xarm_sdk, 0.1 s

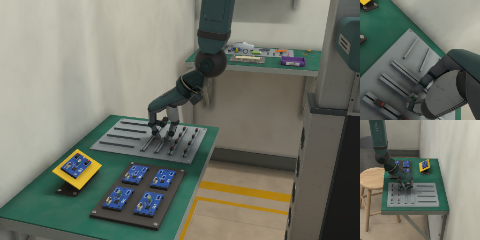R 28 -496 22, -1 -1 -100, -8 -100 2, 5, tips 15 33 124, 15 61 125, 7 44 74. Base. Camera 793 -258 427, -88 -22 -41, -24 97 0
arm.set_servo_cartesian([28.1, -495.6, 21.8, 179.1, 0.6, -4.6])
arm.set_gripper_position(43)
arm.move_thumb(15.1, 32.7, 124.3)
arm.move_index(15.4, 61.1, 125.4)
arm.move_middle(6.6, 44.0, 74.3)
base.move(0.0, 0.0, 0.0)

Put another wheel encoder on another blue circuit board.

arm.set_servo_cartesian([28.1, -495.5, 21.8, 179.1, 0.7, -4.6])
arm.set_gripper_position(0)
arm.move_thumb(15.1, 36.6, 124.3)
arm.move_index(16.4, 56.3, 125.4)
arm.move_middle(6.6, 43.9, 74.3)
